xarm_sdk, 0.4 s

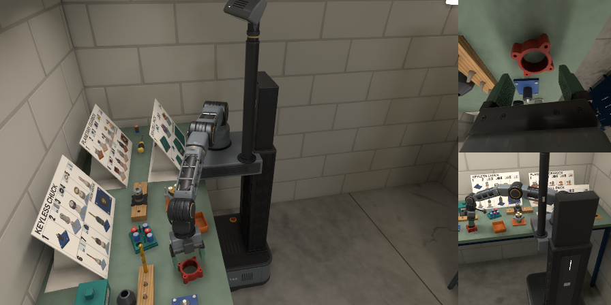R 252 642 77, -4 20 -98, -99 -17 0, 80. Base. Camera 253 1312 915, -16 -83 -54, -98 19 1
arm.set_servo_cartesian([252.4, 641.9, 76.9, 179.8, 11.8, -80.2])
arm.set_gripper_position(722)
base.move(0.0, 0.0, 0.0)

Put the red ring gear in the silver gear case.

arm.set_servo_cartesian([251.4, 640.0, 44.1, 179.9, 11.7, -73.4])
